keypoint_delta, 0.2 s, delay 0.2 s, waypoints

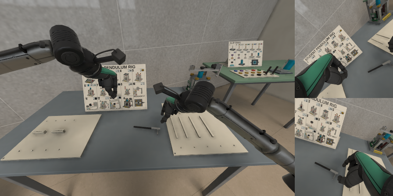R 61 322 314, -34 94 2, 13 2 99, 18, tips 15 23 125, 16 70 125, 6 43 74, -10 40 66, -21 39 60. L -143 218 338, 0 100 1, -10 1 -100, 0, tips 14 -42 123, 17 -50 124, 7 -45 62, -10 -43 55, -22 -42 51. Base. Head 6 21. Camera 1209, -2 57 82, 100 3 0

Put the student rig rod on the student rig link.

R432542524556514491561514500t500500500i500500500m500501499r500500500l500500500 L500500500501500500501500500t504477489i505523487m500500500r500500500l501501501 B500499500
